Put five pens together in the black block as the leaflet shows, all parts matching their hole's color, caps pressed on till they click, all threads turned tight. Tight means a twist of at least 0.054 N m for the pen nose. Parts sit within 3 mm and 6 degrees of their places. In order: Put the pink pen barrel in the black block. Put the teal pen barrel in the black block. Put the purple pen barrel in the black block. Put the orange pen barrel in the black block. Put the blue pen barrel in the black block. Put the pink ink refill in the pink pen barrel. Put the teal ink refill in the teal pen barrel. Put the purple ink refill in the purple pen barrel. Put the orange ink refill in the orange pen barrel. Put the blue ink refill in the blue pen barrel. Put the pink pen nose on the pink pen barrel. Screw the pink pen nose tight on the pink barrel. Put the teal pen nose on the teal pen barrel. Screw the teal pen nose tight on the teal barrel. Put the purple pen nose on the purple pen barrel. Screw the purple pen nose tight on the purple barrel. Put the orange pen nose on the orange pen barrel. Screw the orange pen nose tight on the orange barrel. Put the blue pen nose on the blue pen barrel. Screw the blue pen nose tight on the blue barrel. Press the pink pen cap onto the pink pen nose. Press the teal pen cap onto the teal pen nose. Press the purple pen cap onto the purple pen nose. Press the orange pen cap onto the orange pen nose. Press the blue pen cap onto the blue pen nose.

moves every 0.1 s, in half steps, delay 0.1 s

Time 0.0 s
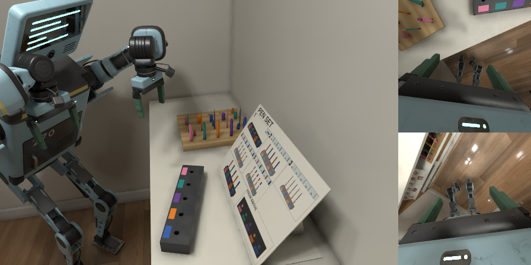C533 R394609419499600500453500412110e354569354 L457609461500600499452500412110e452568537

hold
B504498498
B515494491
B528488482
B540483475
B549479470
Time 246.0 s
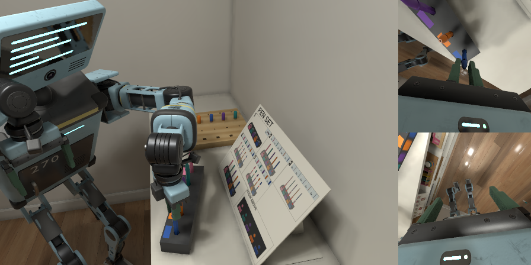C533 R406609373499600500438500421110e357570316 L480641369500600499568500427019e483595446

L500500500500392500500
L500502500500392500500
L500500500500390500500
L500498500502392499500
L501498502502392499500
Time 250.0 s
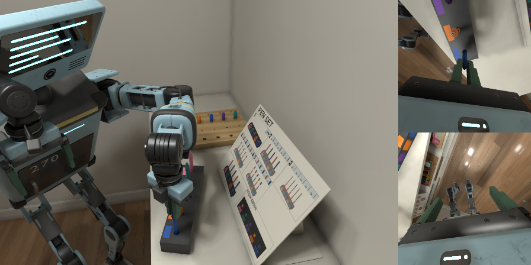C533 R406609373499600500438500421110e357570316 L480641370500600499565500424012e483596446

L500502500500610500500
L500502500500608500500
L500502500500608500500e500496500
L500502500500610500500
L500502500500610500500
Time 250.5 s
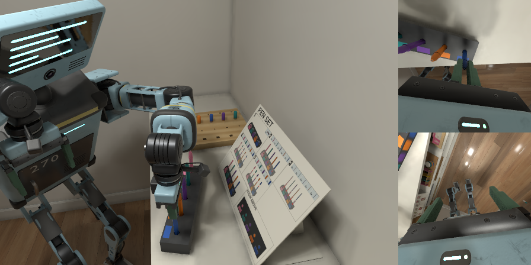C533 R406609373499600500438500421110e357570316 L480641370500600499467499405012e483596446

L500502500501608502500
L500502500501608502500
L499502498500608500500
L500502500500594500510
L500500500500518500507
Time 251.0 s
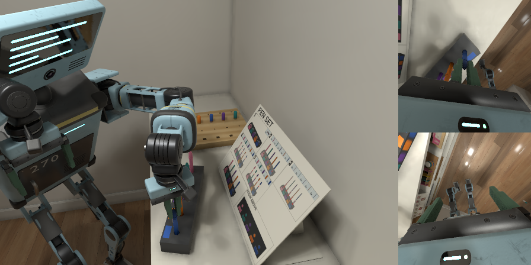C533 R406609373499600500438500421110e357570316 L480641370500600500403500475018e483597446

L502500499500436500500
L500500500500398500500
L500500500500392500500
L500500500500392500500
L500498500500392500500e500488503
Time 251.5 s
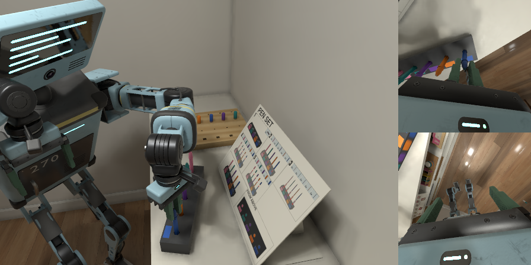C533 R406609373499600500438500421110e357570316 L481641370500600500453500412019e483597446

L500500500500390500500
L500498500500390500500
L500502500500392500500
L500500500499392498500
L500500500500392500500
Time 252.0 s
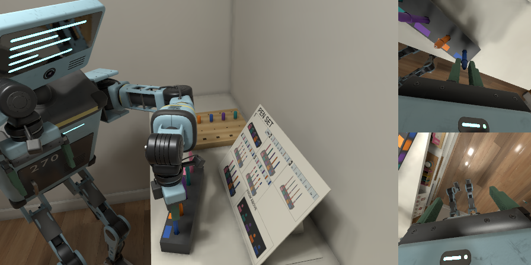C533 R406609373499600500438500421110e356569316 L481641370500600499552499414019e483595446

L500500500500392500500
L500500500500390500500
L500500500500390500500
L500500500500390500500
L500500500500392500500
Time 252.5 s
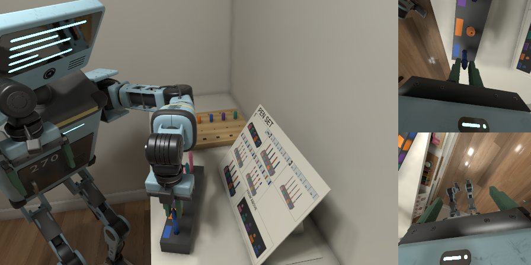C533 R406609373499600500438500421110e356569316 L481641370500600499600500501019e483595447

L500500500500392500500
L500500500500392500500e500490500
L500500500500392500500
L500498500502392499500
L500498500500390500500
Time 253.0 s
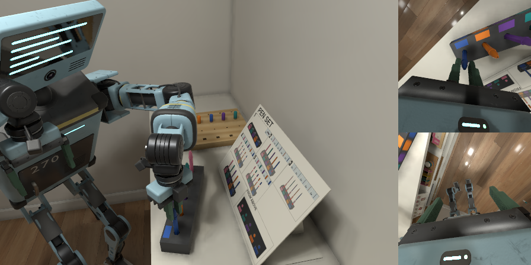C533 R406609373499600500438500422110e357570316 L481641370500600499552501586019e483593447

L500500500500390500500
L500500500500392500500
L500500500500392500500
L500500500500392500500
L500500500500392500500
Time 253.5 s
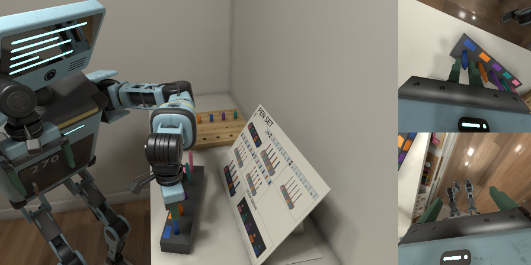C533 R406609373499600500438500421110e357570316 L481641370500600499453501588019e483592447

L500500500501390502500e497488500
L500502500501398502500
L500500500500438500500
L500500500500478500500
hold
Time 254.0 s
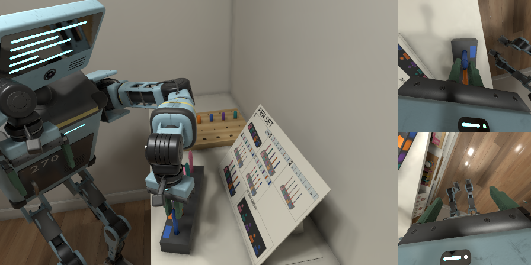C533 R406609373499600500438500421110e357570316 L481641369500600499407500538019e482590447

L500500500
L500500500500508500481
L500500500500546500500
L500500500500586500500
L500502500500606500500
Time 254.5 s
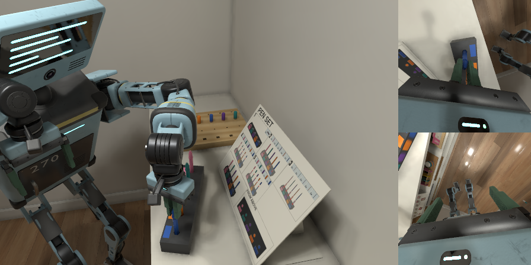C533 R406609373499600500438500421110e357570316 L481641369500600499425500566012e482591447

L500502500500610500500
L500502500500608500500
L500500500500608500500
L500500500500610500500
L500500500499610498500
